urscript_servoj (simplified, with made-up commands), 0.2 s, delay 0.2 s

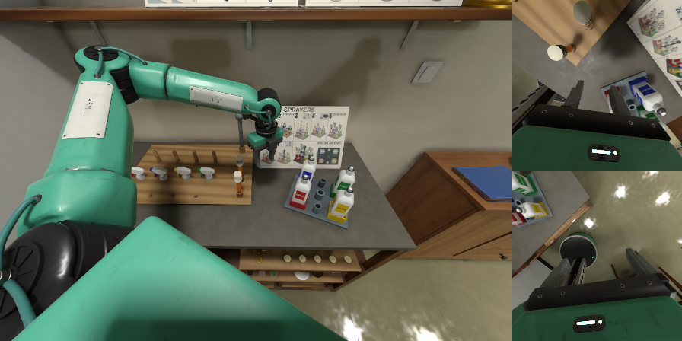R joints -9 130 25 112 131 -87 33, 452 -367 1293, 0 0 -100, 0 -100 0, 110. L joints 113 48 -116 111 -79 77 -60, 543 235 1067, 0 0 -100, 88 -48 0, 50. Torso joints 696. Base. Head 29 46. Camera 125 39 1488, 61 34 -72, 49 -87 0
right: servoj([-0.1507, 2.2607, 0.4395, 1.9506, 2.2861, -1.5108, 0.5682])
right: rq_move(0)
left: servoj([1.9735, 0.8313, -2.0267, 1.9416, -1.3786, 1.3366, -1.0478])
left: rq_move(140)
set_torso([0.696])
set_base([0.000, 0.000, 0.0000])
set_head([0.5077, 0.7989])

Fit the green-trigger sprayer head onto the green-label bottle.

left: servoj([2.0211, 1.0234, -2.0943, 1.9745, -1.4140, 1.3640, -0.8890])
left: rq_move(149)
set_base([0.000, 0.000, 0.0003])
